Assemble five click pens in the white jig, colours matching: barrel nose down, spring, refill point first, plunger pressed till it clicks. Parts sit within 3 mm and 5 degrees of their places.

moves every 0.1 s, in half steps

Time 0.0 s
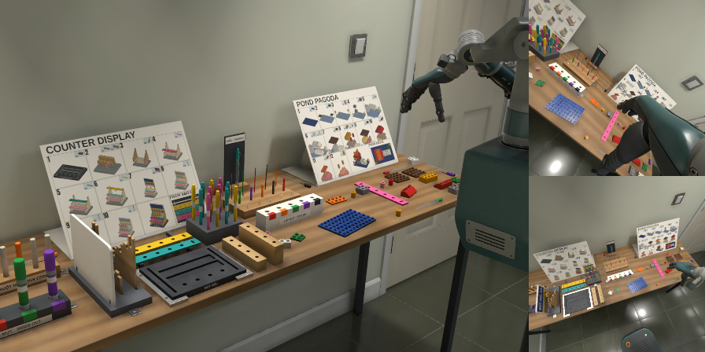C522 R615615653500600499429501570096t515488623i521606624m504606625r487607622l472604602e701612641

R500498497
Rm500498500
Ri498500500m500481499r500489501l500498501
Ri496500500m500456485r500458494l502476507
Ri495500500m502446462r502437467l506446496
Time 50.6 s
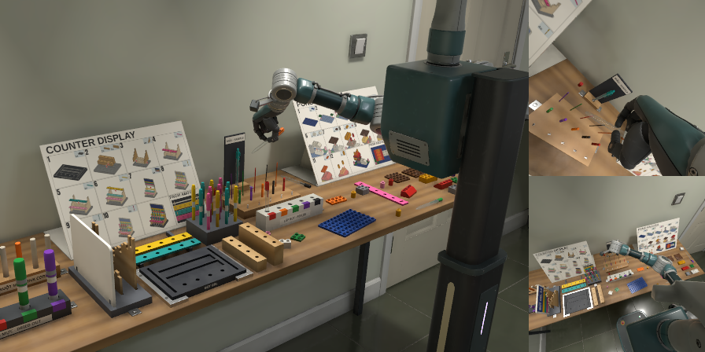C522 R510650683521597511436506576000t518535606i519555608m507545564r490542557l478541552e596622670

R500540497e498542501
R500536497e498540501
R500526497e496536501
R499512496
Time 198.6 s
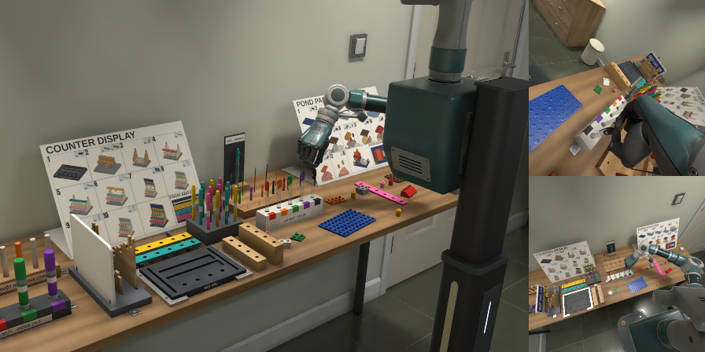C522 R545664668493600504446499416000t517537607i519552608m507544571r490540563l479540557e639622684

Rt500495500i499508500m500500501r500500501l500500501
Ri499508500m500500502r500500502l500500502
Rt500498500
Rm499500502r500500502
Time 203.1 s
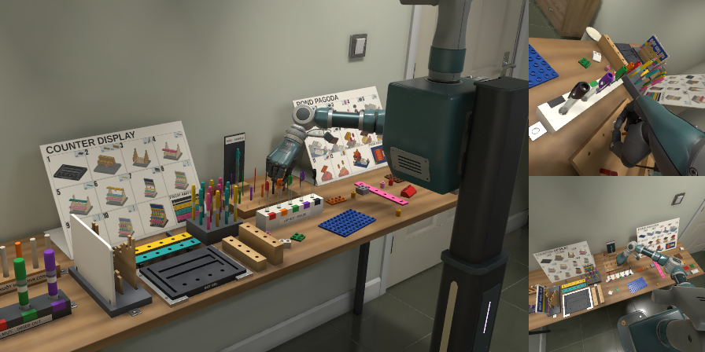C522 R522680677491599506446500416000t517538607i519552608m506544570r490541563l478540557e615628679

R519414472e529470521
R527418462e534468520
R532422455
R537432452
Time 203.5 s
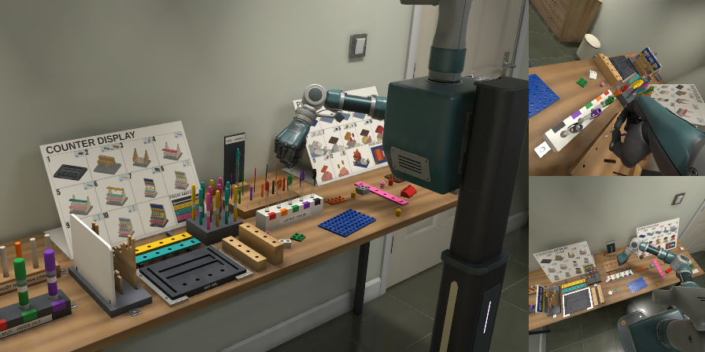C522 R529663669491599505446500416000t517538607i519552608m506544570r490541563l478540557e623622683

R538444449500500500500
R534466454
R526490467
R513506481
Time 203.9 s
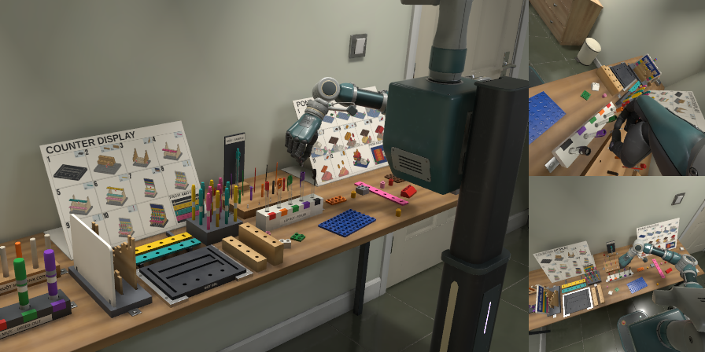C522 R535657661491599506446500416000t517538607i519552608m506544570r490541563l478540557e630620684

hold
R499502496
hold
hold
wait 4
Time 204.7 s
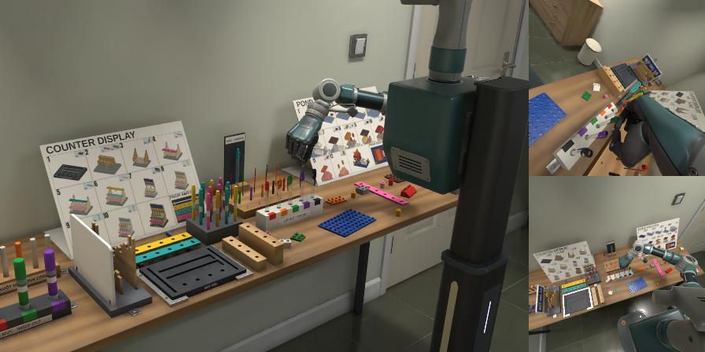C522 R536658661491599505446500416000t517538607i519552608m506544570r490541563l478540557e630621684

R499506498498500497500
R499510498498500494500
R499514498498500494500
R499512498498500494500
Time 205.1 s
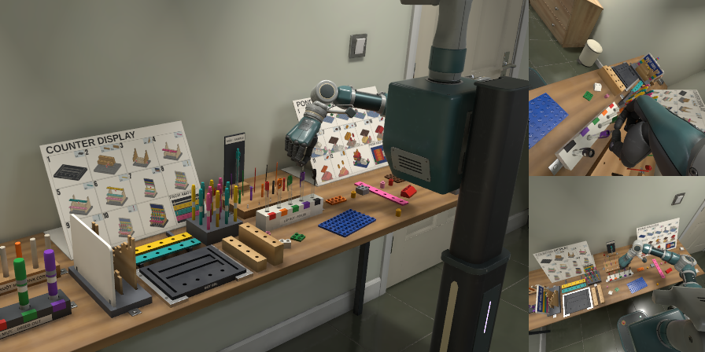C522 R535660661494600504446500416000t517538607i519552608m506544570r490541563l478540557e629621684

R500512497
R500512497
R500516497
R500516497
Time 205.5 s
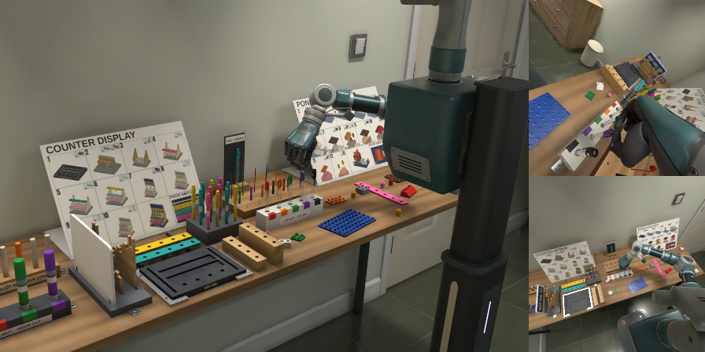C522 R536663661496600503446501416000t517538607i519552608m506544570r490541563l478540557e628623683

R500510497
R500502497500500500500
hold
hold
Rt500501499i500499499
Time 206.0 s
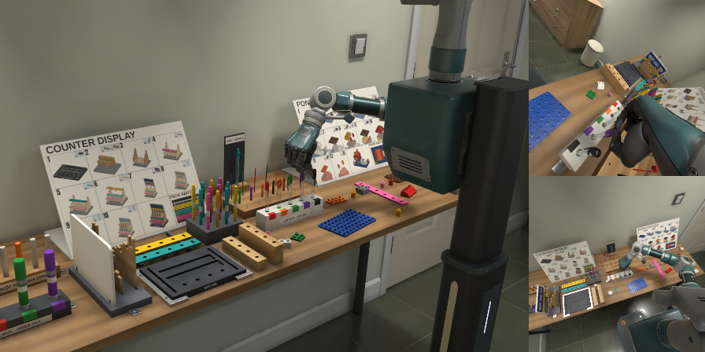C522 R536664661496600503446500416000t517538607i519552608m506544570r490541563l478540557e628623683

Rt500501500i500499500
Rt500499500i500501500
Rt500498500i500502500
Rt500497500i500503500
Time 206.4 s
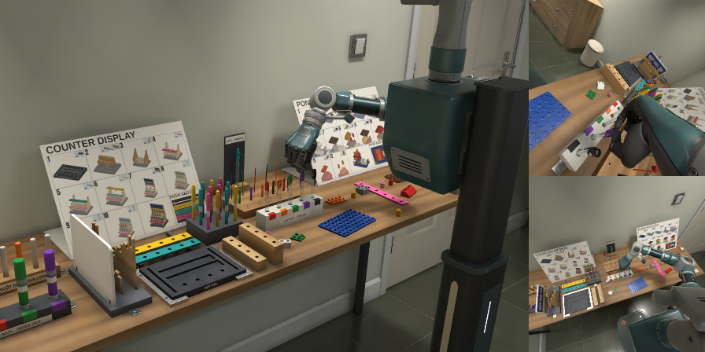C522 R536664661496600503446500416000t517536607i519553608m506544570r490541563l478540557e628623683

Rt500493501i499509500m500500502r500500501l500500501
Rt501496500r500500502
Rt500499499m500500502
Rt500501499m500500502r500500502l501500501
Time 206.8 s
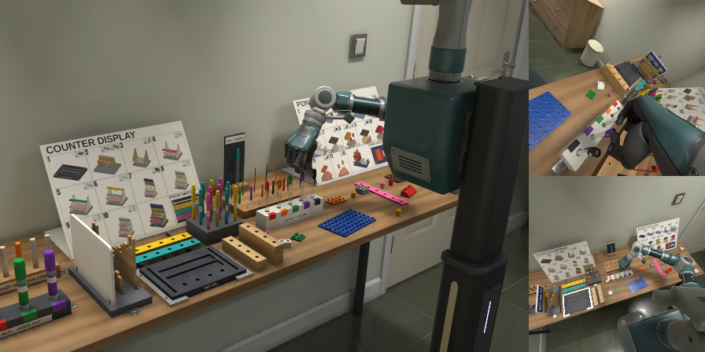C522 R536664661496600503446500416005t517532607i518561608m506544573r490541565l478540558e628623683

Rr500499501
R496492498i500500499r500499501l500499501
R491476501l500499501
R473480510
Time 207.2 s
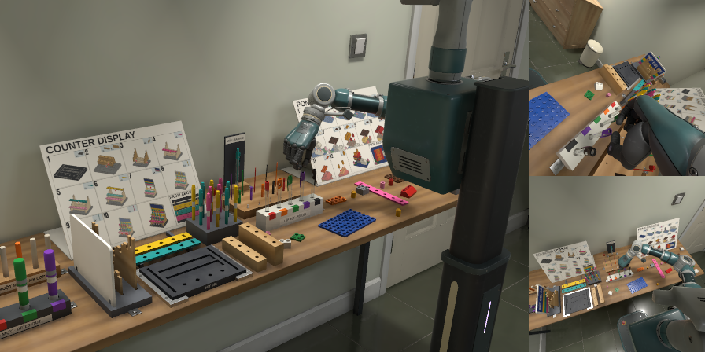C522 R534661662496600503446500416005t517533606i518562608m506544574r490540566l479539560e627622683

R445508522501500502500e451496496
R428540529502500503500
R426560530502500503500
R435576526503500505500
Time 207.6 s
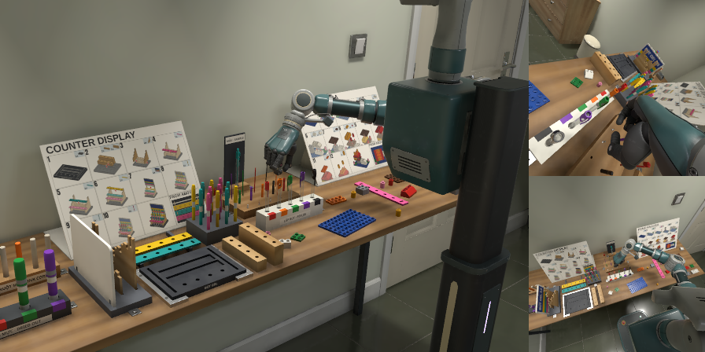C522 R519671669494600504446500416005t517533606i518562608m506544574r490540566l479539560e614624681

R451586520503500505500
R468580513503500505500
R483564504
R496538501
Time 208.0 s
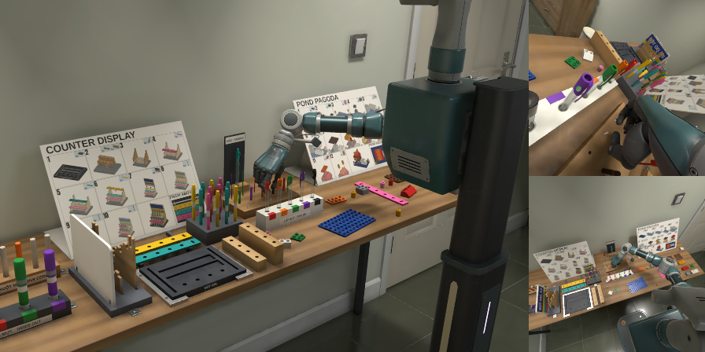C522 R512686671492600505446500416005t517533606i518562608m506544574r490540566l479539560e606630675

R500516497
hold
hold
R500510497
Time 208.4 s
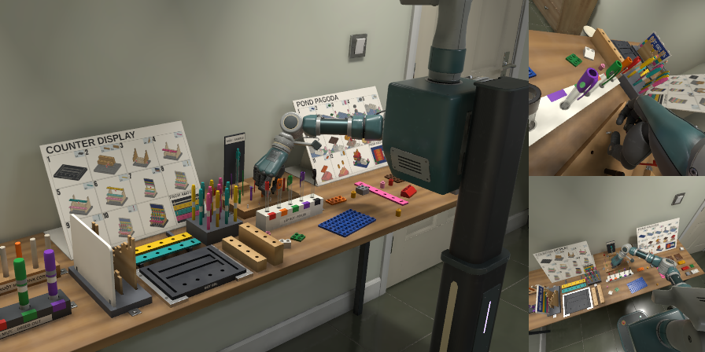C522 R513687672491599505446500416005t517533606i518562608m506544574r490540566l479539560e606631675

R500518497
R500520497
R500516497
R500510497
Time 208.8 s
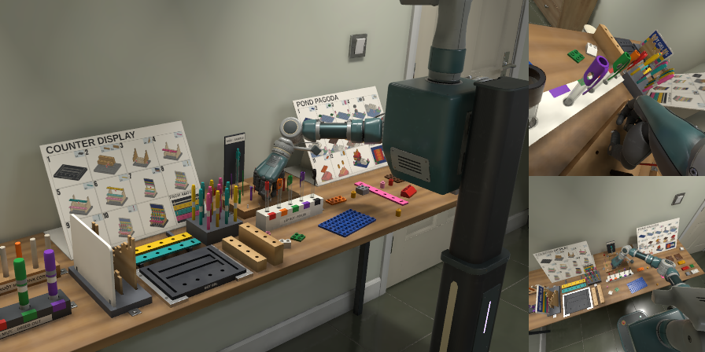C522 R513691671491599505446500416005t517533606i518562608m506544574r490540566l479539560e605633674

hold
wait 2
Rt500505500i500495500
hold
Ri500495500
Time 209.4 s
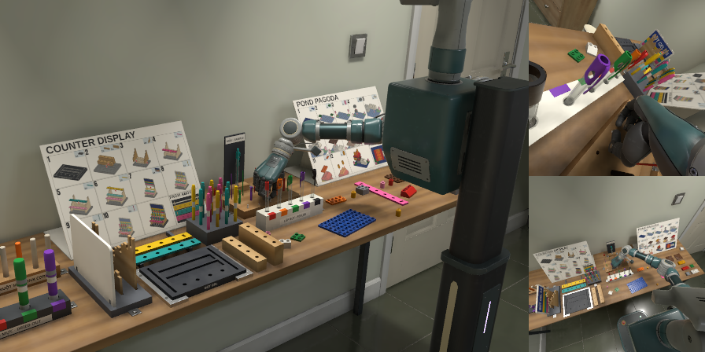C522 R513691671491599505446500416000t517537606i518557608m506544574r490540566l479539560e605633673

Ri500495500
Ri500495500
Rt500501500i500495500
Rt500502500
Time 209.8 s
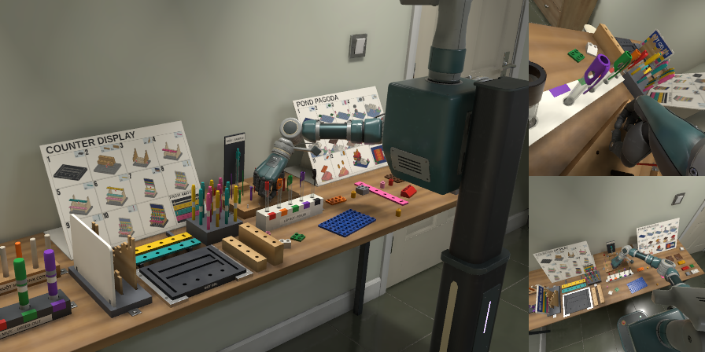C522 R513691671491599505446500416000t517538607i519553609m506544574r490540566l479539560e605633673

Rt500500499i500499499
Ri500499498m500500499r500500499l500500499
Rt501502499i501497498m500500498r500501498l500501498
Rm500500497
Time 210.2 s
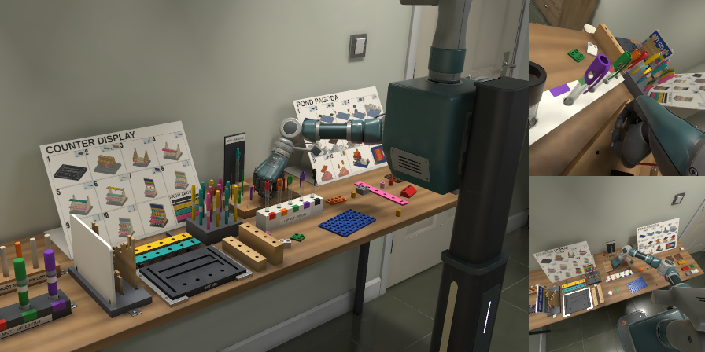C522 R513691672491599505446500416000t517537606i519552608m506544572r490541564l478540558e605633673

Ri500498500r500500498l501500498
Rt500502499i500498499
hold
hold
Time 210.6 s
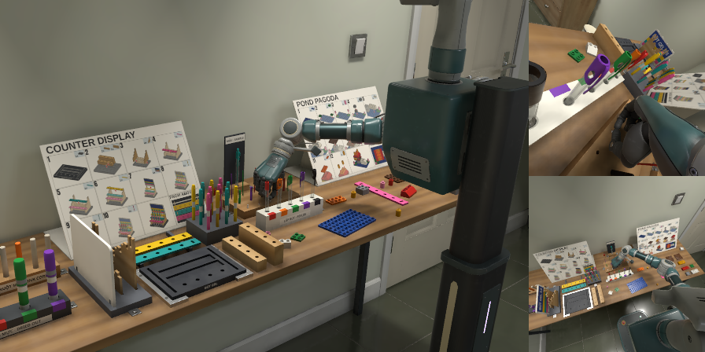C522 R513691672491599505446500416000t518537607i519552608m506544571r491540563l479539557e605633673

R500482497e500488507
R500464497e504480512
R504442492
R510426483
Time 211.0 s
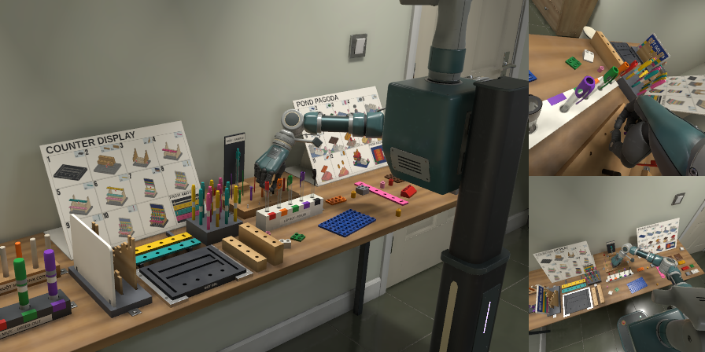C522 R513682671491599505446500416000t518537607i519552608m506544571r491540563l479539557e607629676

R517416476
R524416468
R530420459500502500500e531470523
R534426454
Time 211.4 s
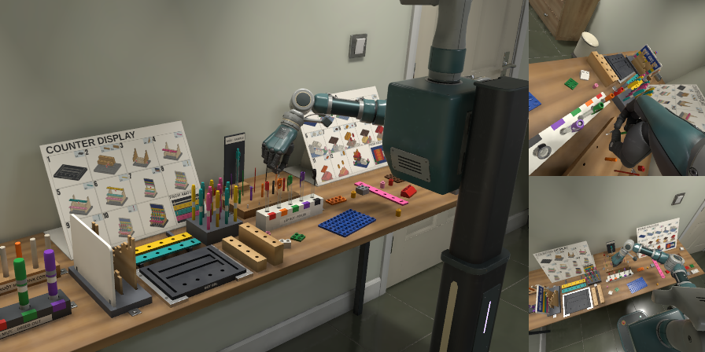C522 R519665663491599506445500416000t518537607i519552608m506544571r491540563l479539557e614624681

R538438449500500500500
R538454449
R528478460
R519500475
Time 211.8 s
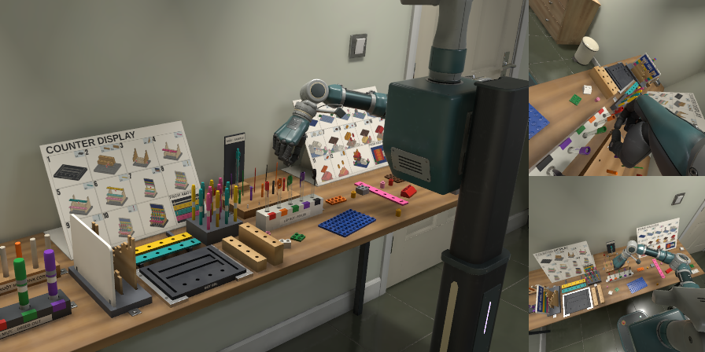C522 R526657655491599506446500416000t518537607i519552608m506544571r491540563l479539557e620621683

R508506484
R503502493
hold
hold
R497510495
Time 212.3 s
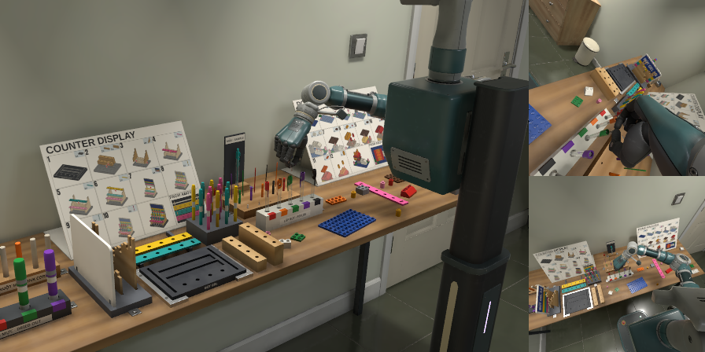C522 R527658654491599506446500416000t518537607i519552608m506544571r491540563l479539557e621621683

R493520493
R494520495
R498516497
R500516497
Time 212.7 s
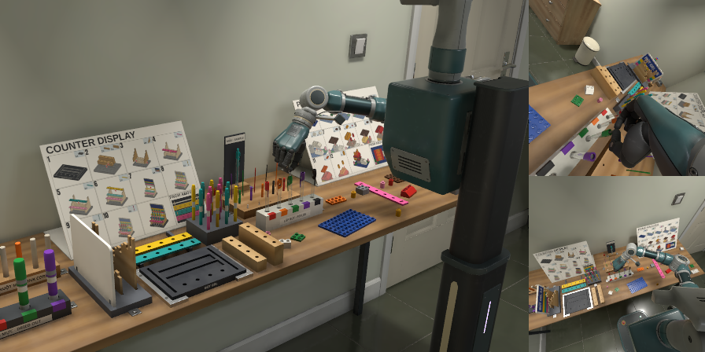C522 R526662653492599506446500416000t518537607i519552608m506544571r491540563l479539557e620623682

R500518497
R502512499
R500504497
hold
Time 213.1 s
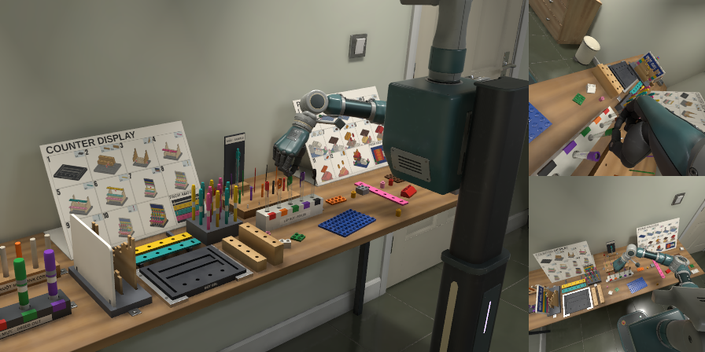C522 R526664653491599506446500416000t518537607i519552608m506544571r491540563l479539557e621624682

hold
Rt500501499i500499499
Rt500499500i500499500
Ri500501500
Rt500498500i500502500
